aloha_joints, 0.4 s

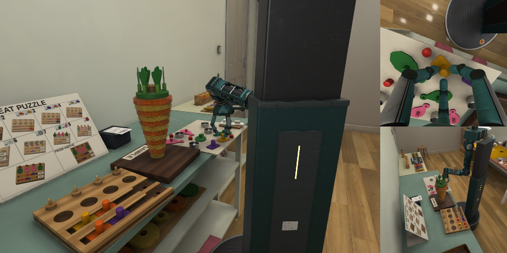R joints -47 -8 111 -40 -98 -102, 304 139 808, 0 0 -100, -78 62 0, 27, tips 0 -20 153, 19 11 153, -20 11 153. Torso joints 720. Base. Camera -764 286 1185, 95 1 -30, 0 -100 -3
[-0.826, -0.137, 1.944, -0.703, -1.711, -1.781, 0.18, 0.000, -0.020, 0.153, 0.019, 0.011, 0.153, -0.020, 0.011, 0.153, 0.720, 0.000, 0.000, 0.000]

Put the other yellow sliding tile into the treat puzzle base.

[-0.825, -0.140, 1.908, -0.700, -1.679, -1.756, 0.01, 0.000, -0.013, 0.153, 0.013, 0.007, 0.153, -0.014, 0.008, 0.153, 0.720, 0.000, 0.000, 0.000]
